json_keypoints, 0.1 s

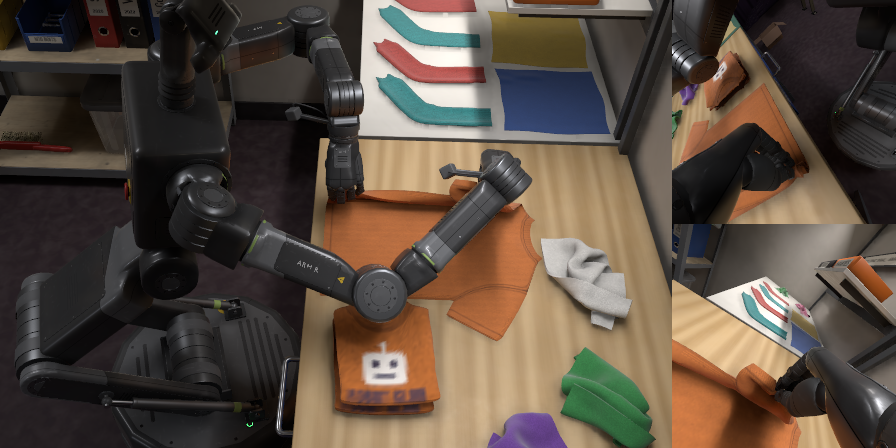R 634 -140 896, 7 22 -97, 41 88 23, 0, tips 15 43 124, 22 52 126, 3 49 126, -12 47 122, -28 49 109. L 348 -28 844, 8 25 -97, 26 93 26, 0, tips 16 -40 125, 22 -53 126, 5 -50 126, -12 -47 122, -28 -49 109. Base. Camera 53 -1154 2009, 17 66 -74, 97 -26 0
{"right": {"points": [625.2, -166.5, 1012.6, 629.8, -149.0, 893.5, 637.9, -131.3, 898.1], "thumb": [14.7, 42.7, 123.8], "index": [21.9, 51.6, 126.1], "middle": [3.5, 48.7, 126.1], "ring": [-12.5, 46.8, 122.0], "little": [-28.0, 49.1, 109.3]}, "left": {"points": [338.9, -57.9, 959.6, 350.7, -18.7, 846.4, 345.4, -37.3, 841.2], "thumb": [15.6, -40.5, 125.3], "index": [22.1, -52.8, 126.4], "middle": [4.9, -49.9, 125.9], "ring": [-12.5, -46.9, 122.0], "little": [-27.9, -49.1, 108.8]}, "base": [0.0, 0.0, 0.000]}

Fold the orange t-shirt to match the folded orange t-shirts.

{"right": {"points": [617.5, -193.5, 1003.0, 623.5, -171.0, 884.9, 631.0, -153.2, 890.3], "thumb": [21.5, 84.5, 97.7], "index": [17.7, 23.7, 111.1], "middle": [5.4, 34.7, 117.9], "ring": [-12.5, 47.6, 122.0], "little": [-27.8, 49.8, 109.3]}, "left": {"points": [335.6, -70.3, 956.1, 349.2, -25.2, 845.2, 343.7, -43.9, 838.8], "thumb": [21.5, -87.4, 95.9], "index": [18.7, -24.7, 112.0], "middle": [4.9, -35.9, 117.5], "ring": [-12.5, -47.7, 121.9], "little": [-27.8, -49.5, 108.8]}, "base": [0.1, 0.0, 0.000]}
